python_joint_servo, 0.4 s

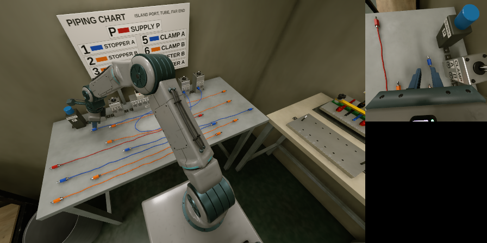R joints -7 42 30 87 -7 34 -54, 614 347 78, 19 40 -90, 98 -11 15, 25. Torso joints 480. Base. Head -24 49. Camera -6 119 638, 60 -27 -76, -41 -91 0
arm.servo_j([-0.121, 0.740, 0.528, 1.517, -0.126, 0.591, -0.937])
arm.gripper.move(0.025)
torso.move(0.480)
base.move(0.000, 0.000, 0.000)
head.move(-0.421, 0.859)

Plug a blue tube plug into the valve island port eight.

arm.servo_j([-0.177, 0.843, 0.505, 1.390, -0.152, 0.613, -0.939])
